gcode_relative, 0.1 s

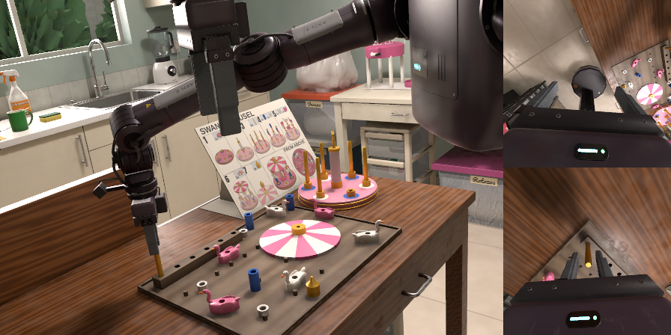R 645 -295 112, 0 0 -100, 10 -100 0, 32. L 445 160 478, 0 0 -100, 21 -98 0, 110. Base. Camera 424 702 586, -1 -95 -31, -99 6 -13

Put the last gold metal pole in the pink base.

T1 G91 G1 X0.4 Y0.1 Z-3.1
